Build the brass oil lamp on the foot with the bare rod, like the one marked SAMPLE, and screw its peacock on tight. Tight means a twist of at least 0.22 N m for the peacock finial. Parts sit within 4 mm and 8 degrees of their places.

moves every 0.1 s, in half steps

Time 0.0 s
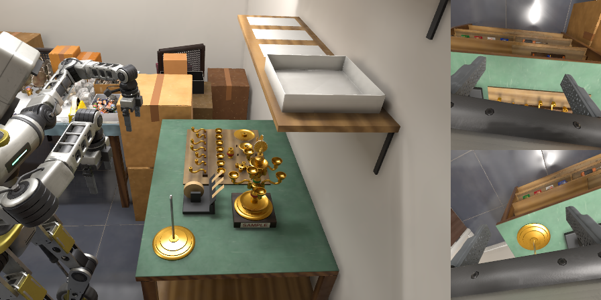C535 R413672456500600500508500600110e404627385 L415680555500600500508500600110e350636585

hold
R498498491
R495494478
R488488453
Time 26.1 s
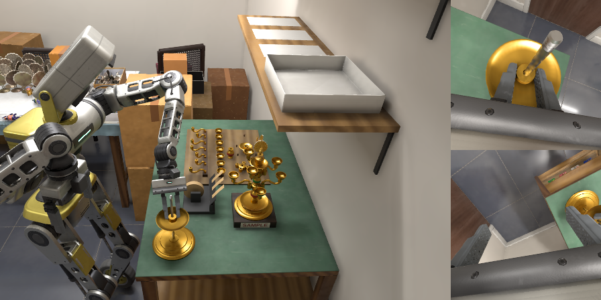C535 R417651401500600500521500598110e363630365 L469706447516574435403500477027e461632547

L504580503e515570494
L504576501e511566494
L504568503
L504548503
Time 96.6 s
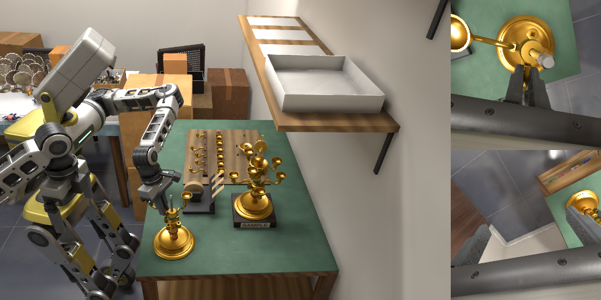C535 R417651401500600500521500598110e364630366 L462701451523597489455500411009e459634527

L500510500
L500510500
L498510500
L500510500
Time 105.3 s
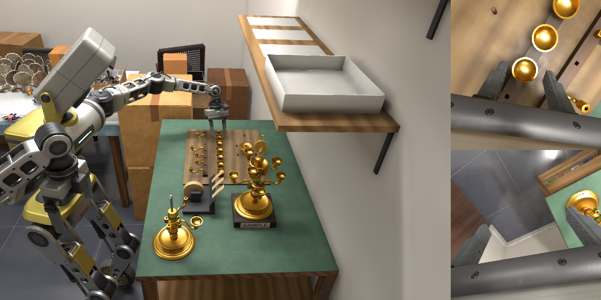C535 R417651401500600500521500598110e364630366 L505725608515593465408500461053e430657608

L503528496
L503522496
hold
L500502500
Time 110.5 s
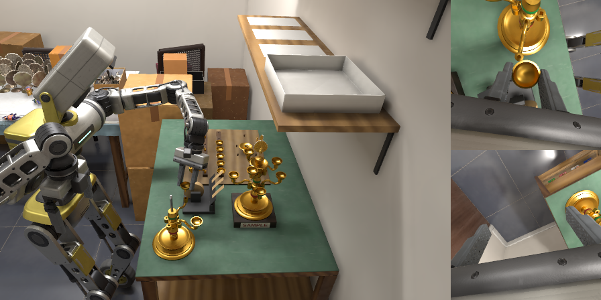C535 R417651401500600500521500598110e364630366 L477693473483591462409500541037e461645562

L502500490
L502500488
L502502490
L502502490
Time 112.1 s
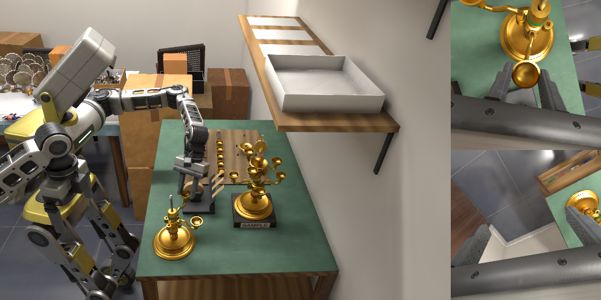C535 R417651401500600500521500598110e364630366 L477697467483591462409500541037e463647556

L500508500
hold
L500502500
hold
hold
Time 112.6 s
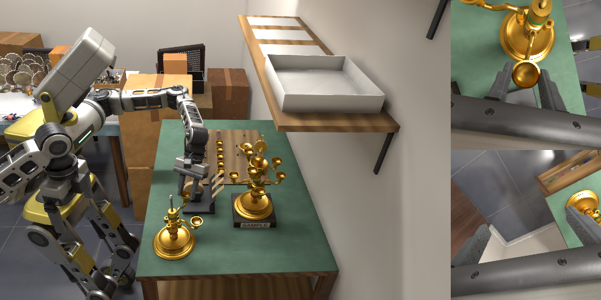C535 R417651401500600500521500598110e364630366 L478698467483591461409500541037e463648556

L500500500500500502514
hold
hold
hold
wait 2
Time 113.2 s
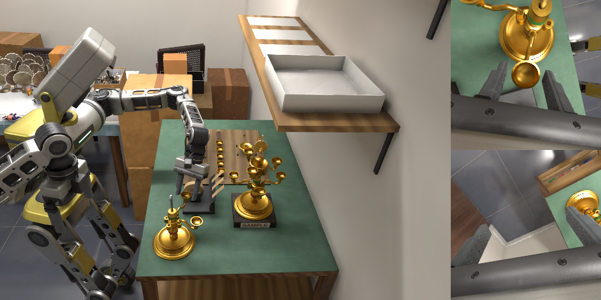C535 R417651401500600500521500598110e364630366 L477698467482590461409499541051e463648556

L501486504
L506474515500500500477e495480515
L508468546500494498500
L509472579500482498500
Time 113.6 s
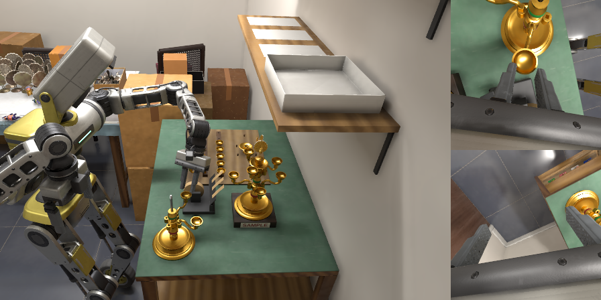C535 R417651401500600500521500598110e364630366 L478694471483591461408500539028e462645560

L511484603502464500500
L509496615504446501500
L508506619504434501500
L506510621504430501500
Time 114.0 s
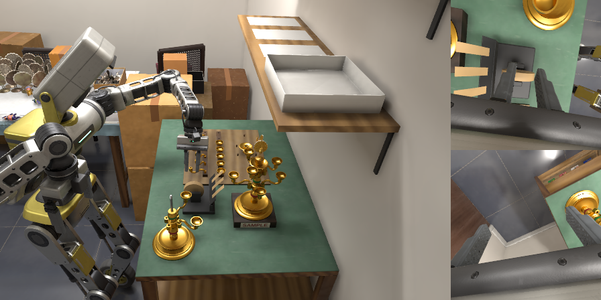C535 R417651401500600500521500598110e364630366 L481692495499591459400500503028e452643584

L506516621506430501500
L506518621506428501500
L508522621506428503500e428506569
L508524621505428505500
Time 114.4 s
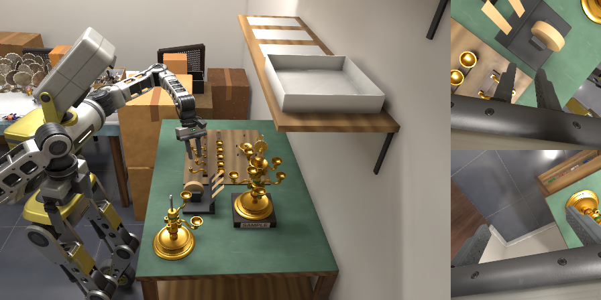C535 R417651401500600500521500598110e364630366 L482696521518593467412500452028e437645602

L508526621505426505500
L506528623505426505500
L506530623503426505500
L508532621503426505500
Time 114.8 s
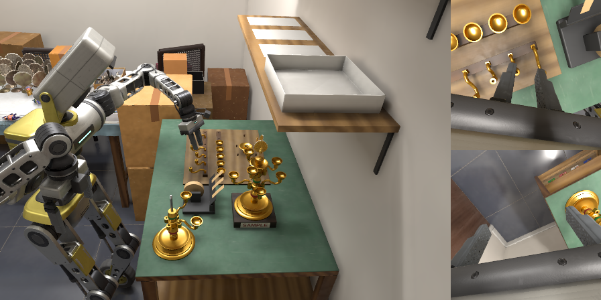C535 R417651401500600500521500598110e364630366 L484702548529594483450499413028e421650613

L508538619503428505500
L509542617503432505500
L509546605501446504500
L507548588502464502500
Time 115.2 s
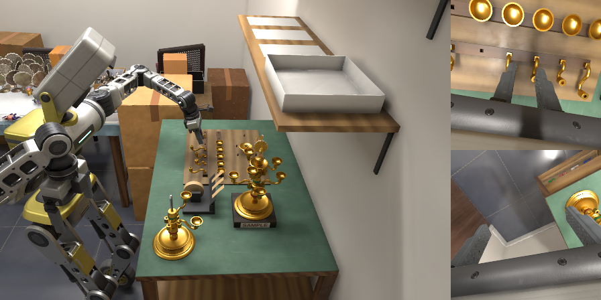C535 R417651401500600500521500598110e364630366 L486711572530595498497499400028e412653616

L505544556502482502500
L504534523
L503518505
hold
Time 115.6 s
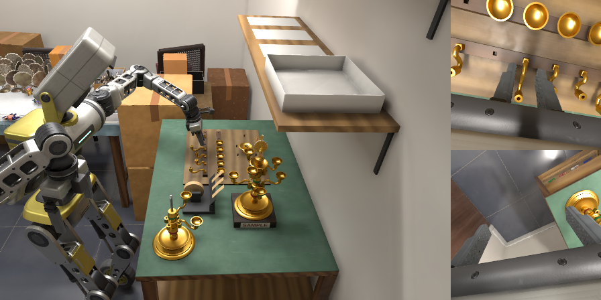C535 R417651401500600500521500598110e364630366 L486718580529596501505500400028e410653617

hold
L502510500
L504522499
L504538499
L504546499
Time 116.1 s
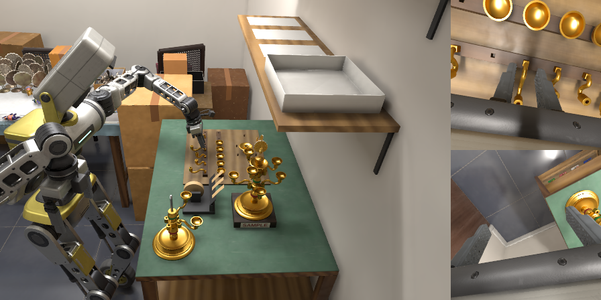C535 R417651401500600500521500598110e364630366 L487721580529596501505500400028e412654616

L504540501
L504528501
hold
hold
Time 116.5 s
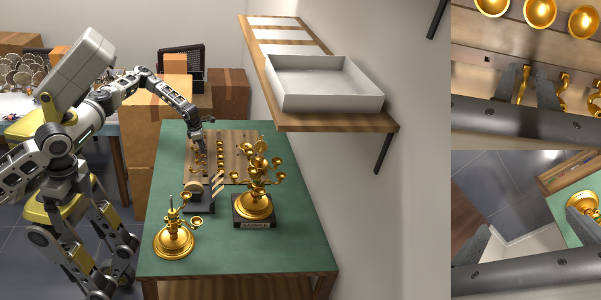C535 R417651401500600500521500598110e364630366 L488729580529596501505500400028e414654616

L500500500
hold
L500500500498500500472
hold
hold
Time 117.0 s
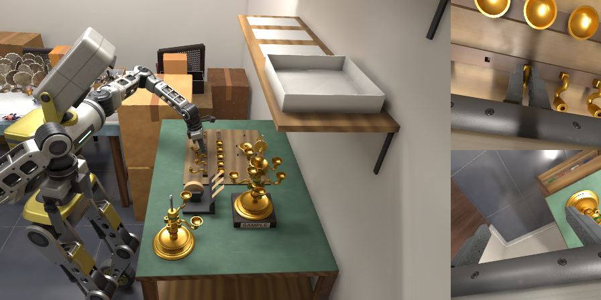C535 R417651401500600500521500598110e364630366 L488729580529596501505499400009e414654616

hold
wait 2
L500490500
L500474498
L499452494
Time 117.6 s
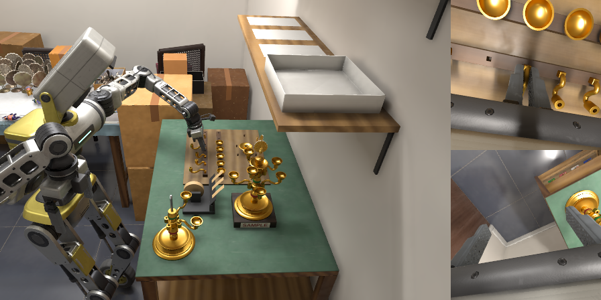C535 R417651401500600500521500598110e364630366 L488725580529596501505499400009e413654616

L496436485500502500500
L492428462502504500500
L489428435500506500500
L486434416500508500500
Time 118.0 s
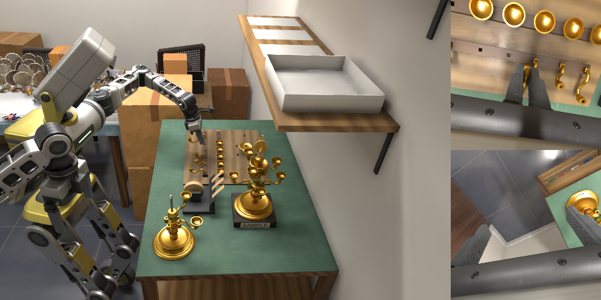C535 R417651401500600500521500598110e364630366 L486710570530595500501500400009e413653616

Re498500500 L481442408500510502500e545478483
L480450403500510502500
L482456402500512502500
L480464399500512502500
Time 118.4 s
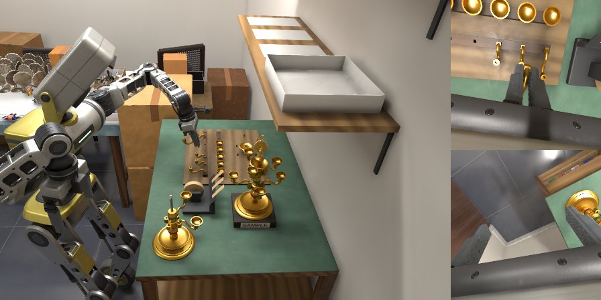C535 R417651401500600500521500598110e363630366 L482701551529596498494500400009e424648611

L481466397500512500500
L479468395500512500500e567464448
L479470395500512502500
L479474395500512502500
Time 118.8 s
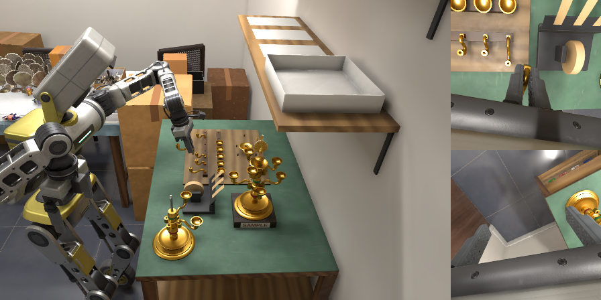C535 R417651401500600500521500598110e363630366 L477693526528596496484500401009e439641599

L479478393500512502500
L479480393498512502500
L477482393498512502500e551472411
L479484393500512500500e544468406
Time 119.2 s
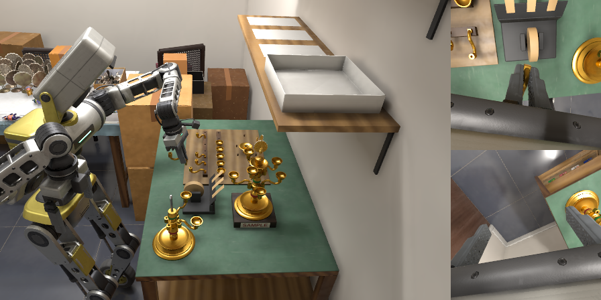C535 R417651401500600500521500598110e363630366 L472689503526596493476500403009e452635582

L479488393500512500500
L479492393500512500500
L477494393500512502500
L478498391498512502500
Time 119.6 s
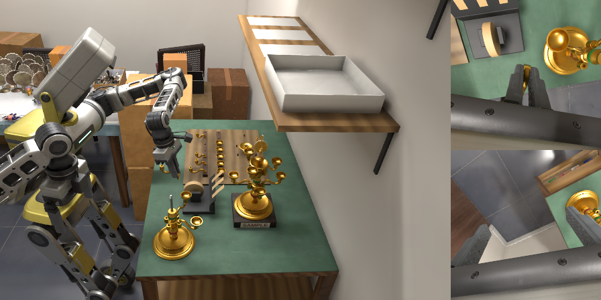C535 R417651401500600500521500598110e364630366 L468687480525597492467500406009e459631559

L480504391498512500500
L479514393500512500500
L479524397500510500500
L482540414498508500500
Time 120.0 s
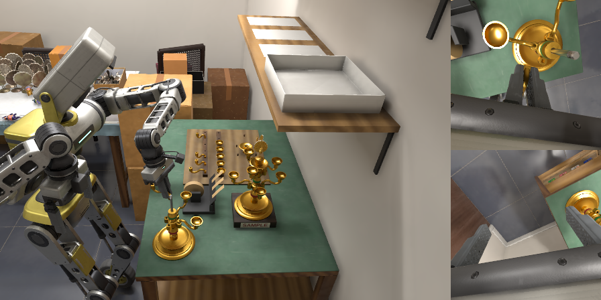C535 R417651401500600500521500598110e364630366 L464690460524597490461500408009e460633537

L489552435
L494550463
L498536488500502500500
L500518498
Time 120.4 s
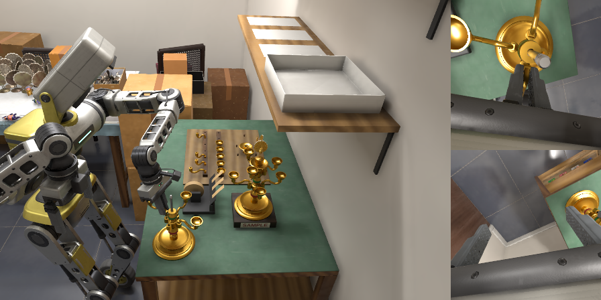C535 R417651401500600500521500598110e363630366 L462700450524597489458500409009e460638527

L500506502500500500500
hold
hold
hold
L502504500
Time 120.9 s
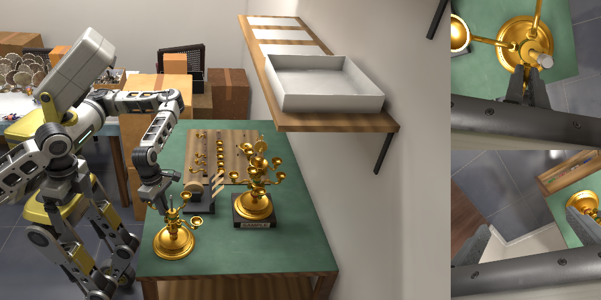C535 R417651401500600500521500598110e363630366 L462701450524596489458500409009e460639527

L502508502500500502500
L500510502
L500510500
L500510500
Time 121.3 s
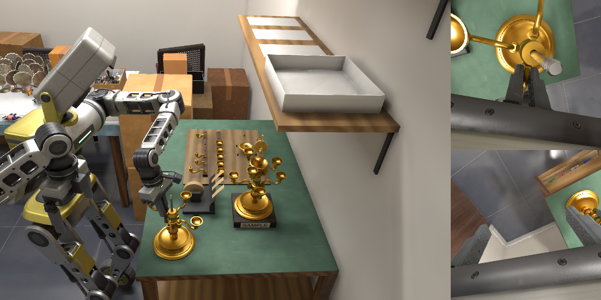C535 R417651401500600500521500598110e363630366 L462703451523597489458499409009e460640528

L500508500
L500510500e499498496
L500510500
L500508500
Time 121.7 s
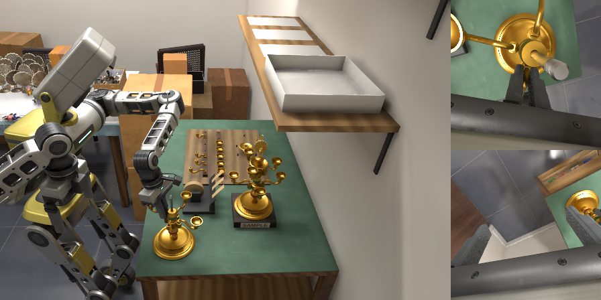C535 R417651401500600500521500598110e363630366 L462705451523597489459499409009e460640527

L500508500
hold
hold
hold
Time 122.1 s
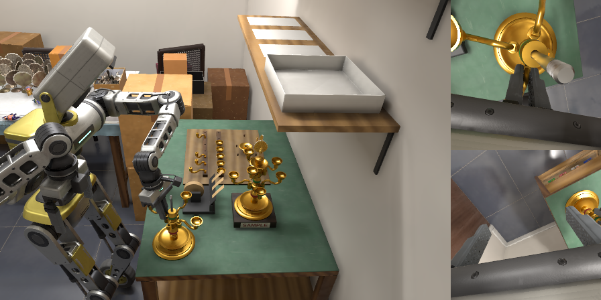C535 R417651401500600500521500598110e363630366 L462706451523597489459499409009e460640527

L502500500500502500500
L502500502500508500500
L503500505500518500500
L505500507500526500500
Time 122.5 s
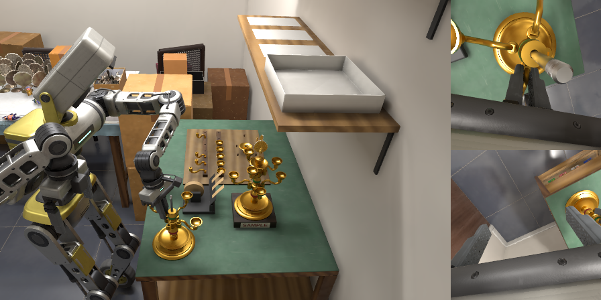C535 R417651401500600500521500598110e363630366 L462706451522597486450499413009e461641529

L507500509500536500500
L509500510500544500500
L511500510500552500500
L512500510502556498500
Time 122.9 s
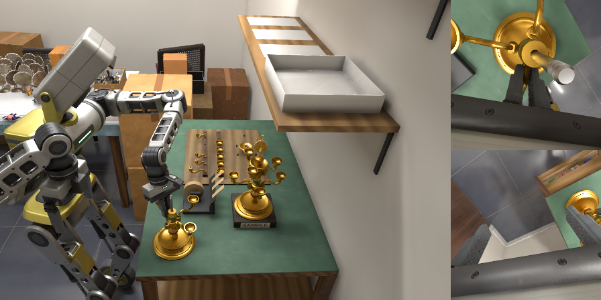C535 R417651401500600500521500598110e363630366 L464706453515597480424498436009e462642535

L513500508500558498500
L513500506500556500500
L513500506500554500500
L513500504500550498500
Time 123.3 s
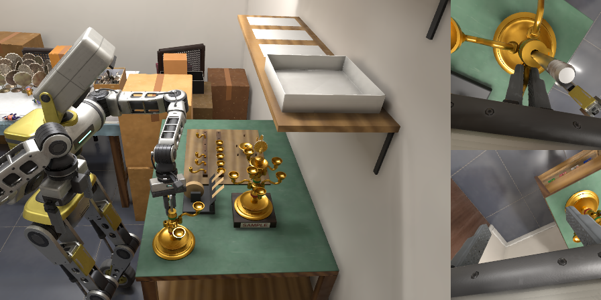C535 R417651401500600500521500598110e363630366 L466706455506597475404499471009e463645540

L512500502500540498500
L508500501500532500500
L506500501500522500500
L504500501500514498500
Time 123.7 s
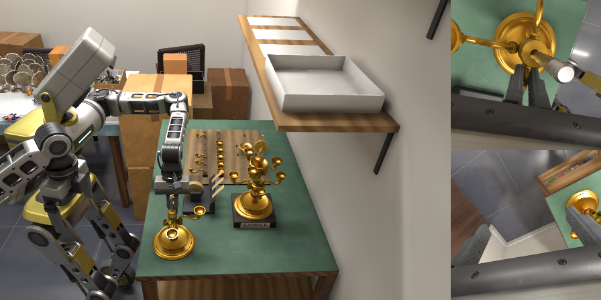C535 R417651401500600500521500598110e363630366 L468706455501597474400499492009e463647541

hold
hold
L502500500500500500513
hold
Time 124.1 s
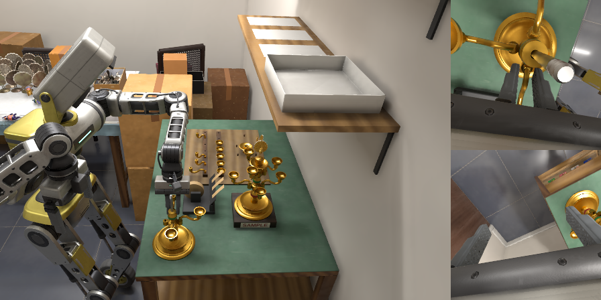C535 R417651401500600500521500598110e363630366 L468706455501597474400499494022e463647541

hold
hold
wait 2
L499486504
L500470510
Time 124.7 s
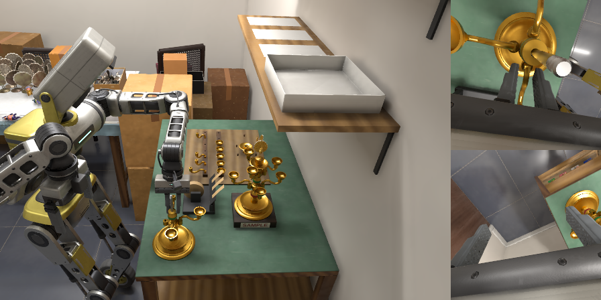C535 R417651401500600500521500598110e363630366 L468704455501597475400499494022e463647541

L507456534500496500500
L512450563500490500531
L519460590498474500500
L527476608498456500500e483476603
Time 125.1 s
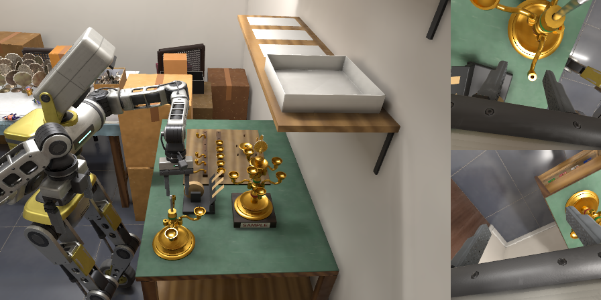C535 R417651401500600500521500598110e363630366 L471695470505596474402499480053e463642554

L531486615498440500500
L529492614498430500500
L529498614498426500500
L531500615498426500500
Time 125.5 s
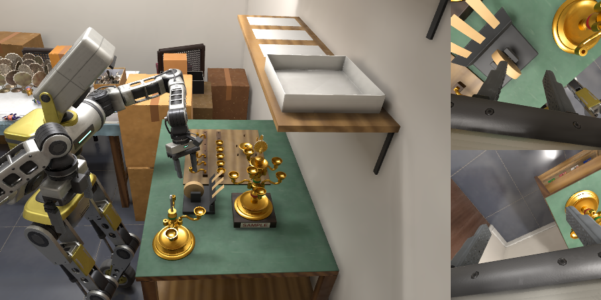C535 R417651401500600500521500598110e363630366 L477694492517596477420499440053e456640576

L531502615498426498500
L529504614500426498500
L529506614500426498500e456502559
L531508615500426498500
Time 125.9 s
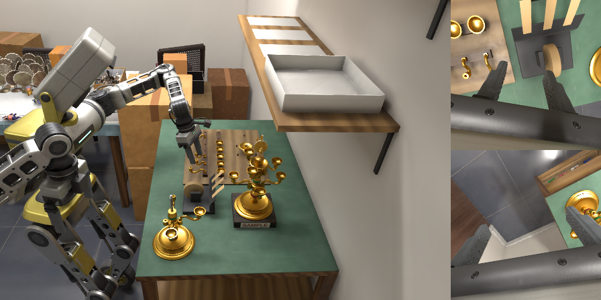C535 R417651401500600500521500598110e363630366 L485694520529595490470499404053e446641592

L531510615501424496500
L531512615501424496500
L532516613503426496500
L532518613503426496500
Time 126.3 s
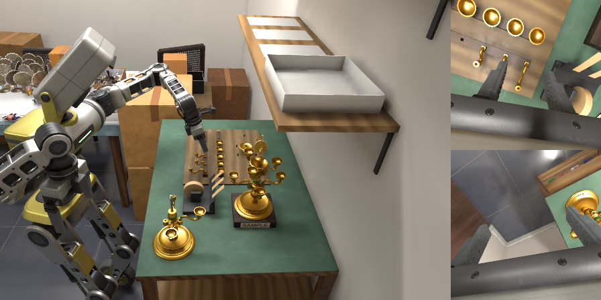C535 R417651401500600500521500598110e363630366 L492697545532594508526500403053e438644601

L530520612503426496500e476508520
L530522612502426498500e481504515
L530526611502426498500
L530530611504426499500
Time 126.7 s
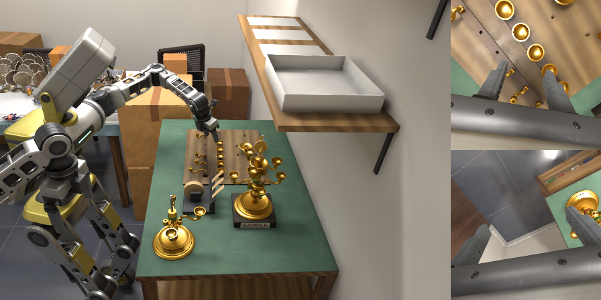C535 R417651401500600500521500598110e363630366 L498703569524594525573500432053e433646605

L530538609504430499500
L529546604504438499500
L525558591502454498500
L520562572502470498500
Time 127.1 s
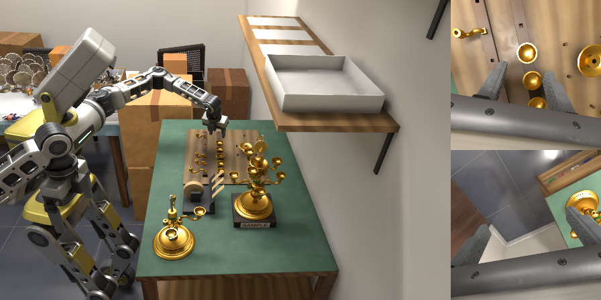C535 R417651401500600500521500598110e363630366 L503712588512593534594501465053e435649604

L513554543502486498500
L505538517
L501520504
hold
